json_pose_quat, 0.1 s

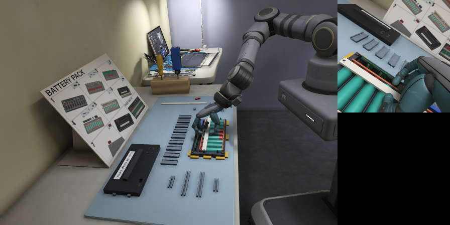R 467 22 29, 11 27 -96, 96 -29 3, 10, tips 15 24 91, 15 55 92, 5 37 60. Base. Camera 581 723 481, 0 -89 -45, -99 6 -12
{"arm": {"position": [0.467, 0.022, 0.029], "rotation": [0.077, -0.793, -0.591, -0.126], "gripper": 0.010, "thumb": [0.015, 0.024, 0.091], "index": [0.015, 0.055, 0.092], "middle": [0.005, 0.037, 0.060]}, "base": [0.000, 0.000, 0.000]}

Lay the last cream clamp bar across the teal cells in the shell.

{"arm": {"gripper": 0.009, "thumb": [0.015, 0.023, 0.091], "index": [0.015, 0.054, 0.091], "middle": [0.005, 0.037, 0.062]}}
